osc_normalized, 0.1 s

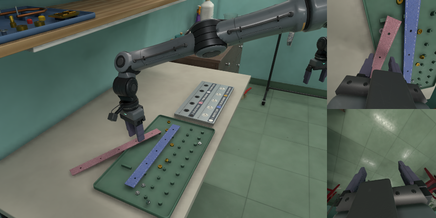R 527 -269 46, 0 0 -100, 0 -100 0, 94. L 258 769 48, -7 -11 -99, -86 -50 11, 46. Base. Camera -503 835 627, 83 -19 -52, -23 -97 -1

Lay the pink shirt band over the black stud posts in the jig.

[0.000, 0.000, 0.000, 0.000, 0.000, 0.000, -1.00, -0.017, 0.037, -0.010, -0.004, -0.004, -0.044, 0.03, 0.000, 0.000, 0.000]
